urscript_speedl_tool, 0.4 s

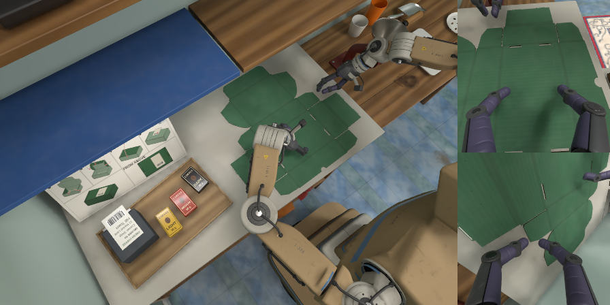R 357 980 658, -59 80 -11, -79 -60 -15, 16, tips 0 -17 146, 0 16 146. L 244 987 456, 51 79 35, 56 1 -83, 80, tips 0 49 146, 0 -48 146. Base. Camera 1874, 0 93 38, 100 0 0

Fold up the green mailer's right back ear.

speedl(in_tool([-0.002, 0.002, -0.003, -0.04, 0.00, 0.00]), a=5) # right
rq_move(222) # right
set_thumb([0.000, 0.000, 0.000]) # right
set_index([0.000, 0.000, 0.000]) # right
speedl(in_tool([-0.017, -0.003, 0.054, 0.01, 0.00, -0.05]), a=5) # left
rq_move(93) # left
set_thumb([0.000, 0.000, 0.000]) # left
set_index([0.000, 0.000, 0.000]) # left
set_base([0.000, 0.000, 0.000])
